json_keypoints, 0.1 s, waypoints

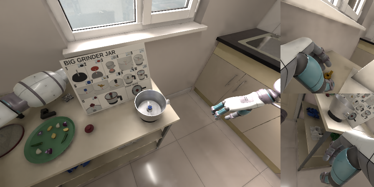R 443 -459 849, 1 0 -100, 28 96 0, 33, tips 22 31 153, 34 84 154, 9 85 154. L 823 141 860, -9 -80 -59, -95 25 -20, 36, tips 21 -30 153, 34 -86 154, 9 -86 154. Base. Camera 221 -6 1356, 63 -5 -78, -7 -100 0
{"right": {"points": [442.7, -458.7, 968.8, 436.2, -484.1, 848.8, 450.7, -433.5, 848.9], "thumb": [21.8, 31.4, 153.1], "index": [33.8, 84.4, 154.1], "middle": [9.5, 84.7, 154.2]}, "left": {"points": [833.8, 236.7, 931.1, 796.5, 147.8, 854.4, 849.7, 133.6, 865.5], "thumb": [21.0, -29.7, 153.2], "index": [33.7, -86.1, 154.5], "middle": [9.1, -86.4, 154.3]}, "base": [0.0, 0.0, 0.000]}

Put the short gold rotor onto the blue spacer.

{"right": {"points": [443.0, -461.0, 968.3, 436.1, -484.8, 848.0, 450.7, -434.0, 848.7], "thumb": [22.0, 31.2, 153.1], "index": [33.7, 84.5, 154.0], "middle": [9.4, 85.0, 154.2]}, "left": {"points": [835.6, 230.7, 927.5, 798.5, 141.6, 850.8, 851.7, 127.4, 862.3], "thumb": [21.1, -29.5, 153.2], "index": [34.0, -86.9, 154.5], "middle": [9.1, -87.0, 154.4]}, "base": [-0.1, 0.0, 0.000]}
